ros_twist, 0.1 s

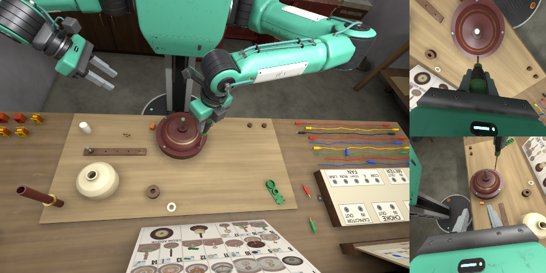R 412 -217 260, 0 67 -74, 100 1 1, 44. L 533 69 211, 1 0 -100, -55 83 -1, 29. Base. Camera 848 -26 694, -49 16 -86, 6 99 15

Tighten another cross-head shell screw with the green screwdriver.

right_twist: {linear: {x: 0.000, y: 0.000, z: 0.000}, angular: {x: 0.00, y: 0.00, z: 0.00}}
right_gripper: {position: 0.044}
left_twist: {linear: {x: 0.000, y: 0.000, z: 0.000}, angular: {x: 0.00, y: -0.01, z: -2.11}}
left_gripper: {position: 0.000}
cmd_vel: {linear: {x: 0.000, y: 0.000}, angular: {z: 0.00}}
